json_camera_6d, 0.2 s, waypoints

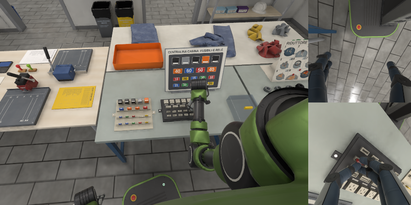R 247 35 935, -14 69 71, -67 46 -58, 0, tips 0 -5 144, 12 8 146, -12 2 144. L -272 577 739, -4 53 85, 24 83 -51, 126, tips 0 75 145, 12 -74 147, -12 -74 147. Base. Head -21 56. Camera 1655, 0 -56 -83
{"right": {"position": [0.247, 0.035, 0.935], "rotation": [0.728, 0.557, -0.400, -0.671, 0.458, -0.583], "gripper": 0.000, "thumb": [0.000, -0.005, 0.144], "index": [0.012, 0.008, 0.146], "middle": [-0.012, 0.002, 0.144]}, "left": {"position": [-0.272, 0.577, 0.739], "rotation": [0.969, -0.189, 0.159, 0.244, 0.826, -0.509], "gripper": 0.126, "thumb": [0.000, 0.075, 0.145], "index": [0.012, -0.074, 0.147], "middle": [-0.012, -0.074, 0.147]}, "base": [0.000, 0.000, 0.000], "head": [-0.360, 0.981]}

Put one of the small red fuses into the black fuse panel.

{"right": {"position": [0.247, 0.035, 0.937], "rotation": [0.734, 0.551, -0.397, -0.665, 0.463, -0.587], "gripper": 0.000, "thumb": [0.000, 0.012, 0.135], "index": [0.012, -0.013, 0.135], "middle": [-0.012, -0.010, 0.138]}, "left": {"position": [-0.272, 0.577, 0.739], "rotation": [0.969, -0.189, 0.159, 0.244, 0.826, -0.508], "gripper": 0.126, "thumb": [0.000, 0.075, 0.145], "index": [0.012, -0.074, 0.147], "middle": [-0.012, -0.074, 0.147]}, "base": [0.000, 0.000, 0.000], "head": [-0.362, 0.982]}
